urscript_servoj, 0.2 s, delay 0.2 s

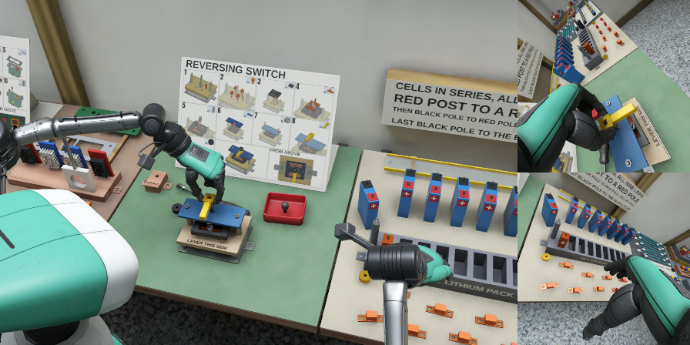R joints 73 65 -39 109 -113 89 -147, 535 -309 1068, 0 0 -100, 100 0 0, 96, tips 15 -12 123, 21 106 124, 4 106 125, -13 107 122, -28 104 102. L joints 124 64 -110 107 116 -54 -24, 500 174 1002, -1 -1 -100, -49 87 0, 10, tips 17 -29 124, 16 -62 125, 7 -45 63, -10 -43 56, -22 -42 51. Torso joints 224. Base. Camera -41 -550 1926, 50 52 -69, 68 -73 -5
servoj([1.2797, 1.1347, -0.6749, 1.8984, -1.9806, 1.5617, -2.5696]) # right
rq_move(0) # right
set_thumb([0.015, -0.012, 0.123]) # right
set_index([0.021, 0.106, 0.124]) # right
set_middle([0.004, 0.106, 0.125]) # right
set_ring([-0.013, 0.107, 0.122]) # right
set_little([-0.028, 0.104, 0.102]) # right
servoj([2.1581, 1.1105, -1.9266, 1.8665, 2.0269, -0.9508, -0.4147]) # left
rq_move(228) # left
set_thumb([0.017, -0.029, 0.124]) # left
set_index([0.016, -0.062, 0.125]) # left
set_middle([0.007, -0.045, 0.063]) # left
set_ring([-0.010, -0.043, 0.056]) # left
set_little([-0.022, -0.042, 0.051]) # left
set_torso([0.224])
set_base([0.000, 0.000, 0.0000])

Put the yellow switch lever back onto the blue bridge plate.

servoj([1.2782, 1.1348, -0.6751, 1.8974, -1.9803, 1.5601, -2.5700]) # right
servoj([2.1416, 1.1138, -1.9331, 1.8719, 2.0138, -0.9263, -0.4155]) # left
rq_move(255) # left
set_thumb([0.019, -0.046, 0.119]) # left
set_index([0.018, -0.046, 0.120]) # left
set_ring([-0.010, -0.043, 0.055]) # left
set_base([0.000, 0.000, 0.0003])
